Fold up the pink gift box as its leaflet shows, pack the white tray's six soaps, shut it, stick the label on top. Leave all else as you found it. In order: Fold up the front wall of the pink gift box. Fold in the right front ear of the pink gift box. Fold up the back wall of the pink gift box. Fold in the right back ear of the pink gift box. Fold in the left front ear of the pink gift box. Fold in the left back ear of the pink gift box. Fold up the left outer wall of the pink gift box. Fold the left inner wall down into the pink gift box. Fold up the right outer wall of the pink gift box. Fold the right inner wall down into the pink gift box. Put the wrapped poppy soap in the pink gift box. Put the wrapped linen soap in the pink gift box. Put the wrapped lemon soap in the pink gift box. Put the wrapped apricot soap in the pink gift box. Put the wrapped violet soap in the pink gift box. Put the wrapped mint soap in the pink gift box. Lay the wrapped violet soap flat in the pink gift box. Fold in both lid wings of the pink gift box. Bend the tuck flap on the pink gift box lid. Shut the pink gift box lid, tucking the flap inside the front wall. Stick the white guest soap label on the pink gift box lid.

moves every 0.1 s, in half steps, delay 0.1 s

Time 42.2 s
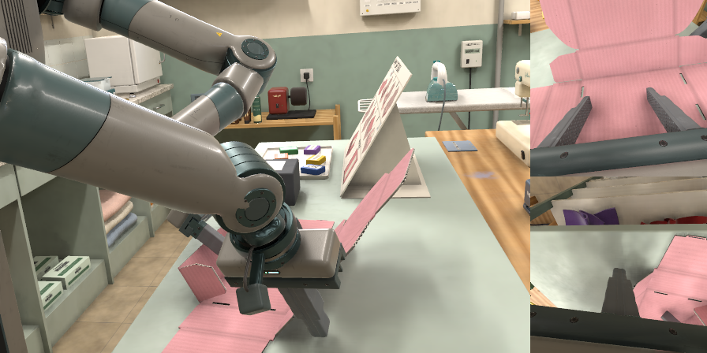C517 R512599402530586542409513539000e429497337 L498599454575561475469500405100e490527537

R421468500494510482500e436476452
R428470520495510484500e432518459
R442476539495510484500e431560471
R459480552493512481500e445578486
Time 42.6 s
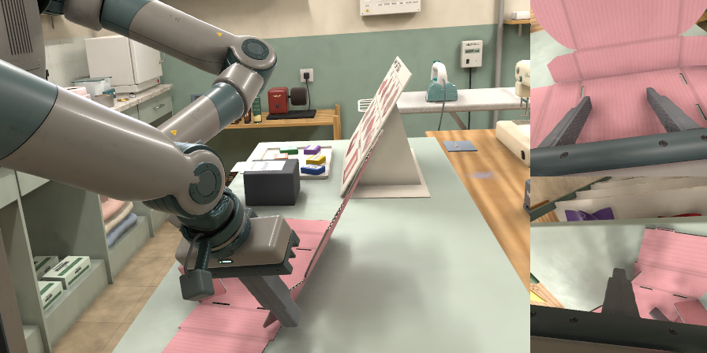C517 R502595404540584537413522543000e420495331 L498599454575561475469500405100e490527537

R473482565493514476500e465586504
R492486572494512478500
R509494578496510486500
R525504573498504492500
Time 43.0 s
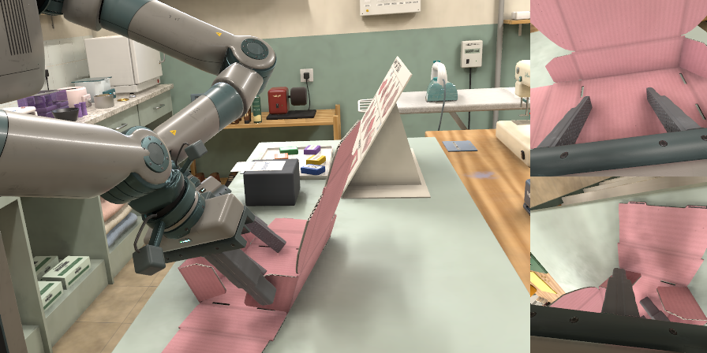C517 R496592415553579530420535549000e414511332 L498599454575561475469500405100e490527537

R533514564
R539522549
R538528536 L499524505502500508483
R514516512 L494496510509508511500e512472509
